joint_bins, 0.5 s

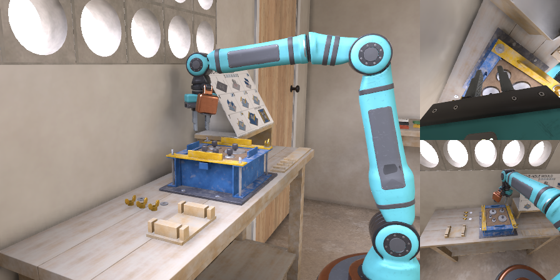R joints 0 7 91 0 83 -125, 728 -1 167, 0 0 -100, -82 -57 0, 33. Camera 304 1252 385, 29 -94 -20, -96 -30 -1

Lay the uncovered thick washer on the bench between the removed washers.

137 128 142 129 115 116 76
